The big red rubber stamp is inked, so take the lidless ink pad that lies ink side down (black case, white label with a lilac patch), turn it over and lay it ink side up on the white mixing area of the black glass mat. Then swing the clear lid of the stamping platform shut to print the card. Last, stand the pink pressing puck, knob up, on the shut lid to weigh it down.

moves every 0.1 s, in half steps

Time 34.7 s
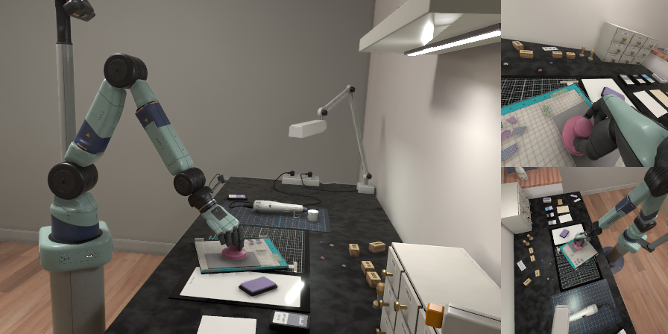C511 R491628561524594524571500430020t515522624i515569625m506545563r490543555l478542551e405502583

Rt500495500i500505500
R500500500t500483500i500518500m500499505r500498504l500498503
R500490500t500483500i500518500m500498507l501497504
R500478500t500488500m500498507r500498507l500499504
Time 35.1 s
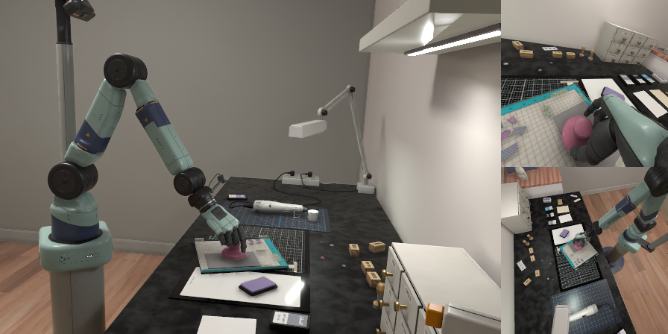C511 R491628562524594524571500430044t515507624i515587625m506543568r490541559l478540554e405502583

R498458501m500500506r500500504l500500502
R496442501m500500505r500500502l500500502
R489424503r500500502
R480410505l500500502
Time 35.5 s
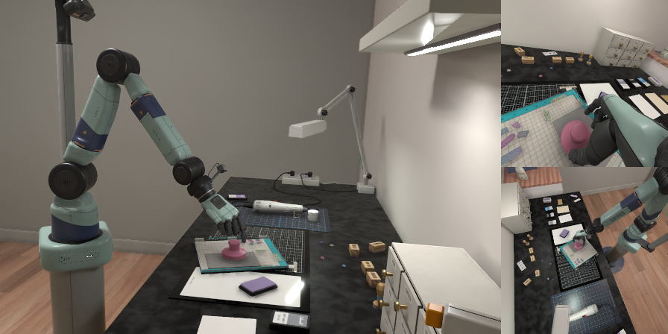C511 R490618562524594524571500430047t515504624i515589625m506543574r490541563l478540556e399499587

R473400507r500500502
R471402507r500500502l501500502
R476420506
R482444504r500499501
